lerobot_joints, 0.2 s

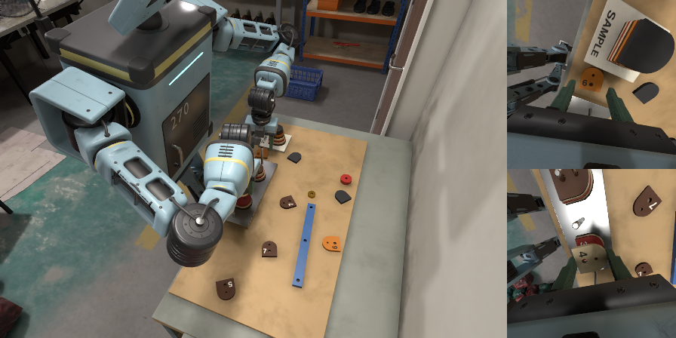R joints 82 25 -96 128 -111 89 14, 264 -62 108, 0 0 -100, 100 -1 0, 55. L joints 75 50 -101 138 56 -83 12, 239 187 60, 0 0 -100, 98 17 0, 58. Torso joints 507. Base. Camera 546 -603 840, -27 62 -73, 93 37 -4
{"right_j1.pos": 82.2, "right_j2.pos": 25.2, "right_j3.pos": -96.2, "right_j4.pos": 128.0, "right_j5.pos": -111.0, "right_j6.pos": 89.4, "right_j7.pos": 14.3, "right_grip.pos": 50, "left_j1.pos": 74.5, "left_j2.pos": 50.5, "left_j3.pos": -100.8, "left_j4.pos": 138.1, "left_j5.pos": 56.4, "left_j6.pos": -82.6, "left_j7.pos": 11.5, "left_grip.pos": 52, "t1.pos": 507.4, "forward.pos": 0.0, "left.pos": 0.0, "turn_left.pos": 0.0}

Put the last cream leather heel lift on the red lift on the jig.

{"right_j1.pos": 82.0, "right_j2.pos": 25.2, "right_j3.pos": -96.4, "right_j4.pos": 128.0, "right_j5.pos": -111.4, "right_j6.pos": 89.3, "right_j7.pos": 14.4, "right_grip.pos": 41, "left_j1.pos": 74.5, "left_j2.pos": 50.5, "left_j3.pos": -100.8, "left_j4.pos": 138.1, "left_j5.pos": 56.4, "left_j6.pos": -82.6, "left_j7.pos": 11.5, "left_grip.pos": 52, "t1.pos": 507.4, "forward.pos": -0.1, "left.pos": 0.0, "turn_left.pos": 0.0}
